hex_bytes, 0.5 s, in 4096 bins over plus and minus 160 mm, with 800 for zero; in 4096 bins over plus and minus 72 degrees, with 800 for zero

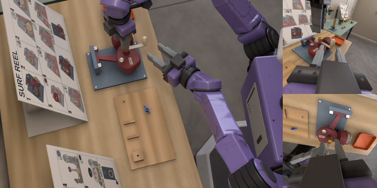R -89 1166 724, 0 100 0, -60 0 80, 30. L 16 1193 692, -69 18 70, 71 0 70, 36. Base. Camera 1321, -2 91 42, 100 3 0

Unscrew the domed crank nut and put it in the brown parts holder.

7E97FE81B7FF800879AE481B83088D8008008009EA800800800
